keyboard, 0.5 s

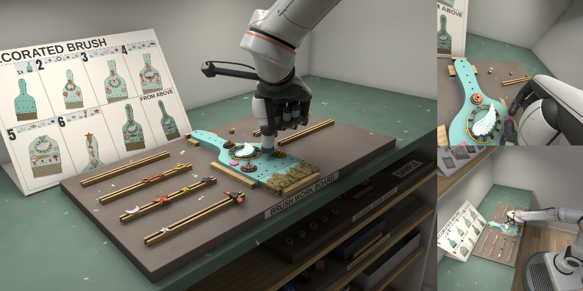R 96 362 782, 1 100 3, 26 -3 96, 2, tips 24 50 155, 26 82 157, 9 64 89, -14 61 80, -31 60 72. Base. Camera 1205, -2 41 91, 100 4 0

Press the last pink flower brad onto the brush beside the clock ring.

> f6 x2
